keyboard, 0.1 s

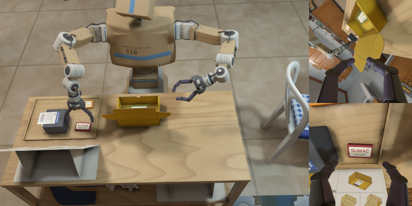R -449 1236 796, -2 97 -24, 100 0 -7, 113, tips 0 -65 146, 0 64 147. L 69 1081 837, -90 40 -16, 40 64 -65, 28, tips 0 23 146, 0 -22 147. Base. Camera 2163, -3 81 59, 100 4 0

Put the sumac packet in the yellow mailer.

R> f10 x5 thumb 0 3 0 index 0 -3 0
